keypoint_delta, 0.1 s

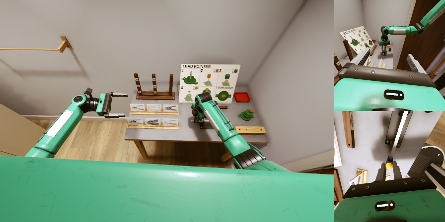R 200 812 461, 0 100 -1, 42 -1 -91, 20. L -220 582 409, 100 7 3, 3 6 -100, 110. Base. Camera 911, 0 84 54, 100 0 0

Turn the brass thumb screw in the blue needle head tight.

R499501500519499483484500516 L500500500500500500500500500 B500500500
